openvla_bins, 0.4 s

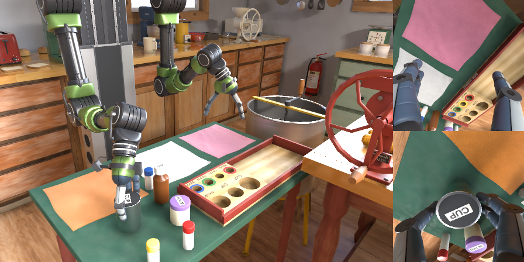R -186 200 795, -2 91 41, 7 -41 91, 65, tips 0 -42 146, 12 40 146, -12 41 146. L 111 -71 1184, -2 91 41, 96 14 -26, 126, tips 0 75 145, 12 -74 147, -12 -74 147. Base. Camera 582, 2 -91 -41

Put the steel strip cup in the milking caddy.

128 128 128 128 128 128 98 128 135 126 128 124 127 128 124 127 128 128 128 128 128 128 255 128 128 128 128 128 128 128 128 128 128 128 128
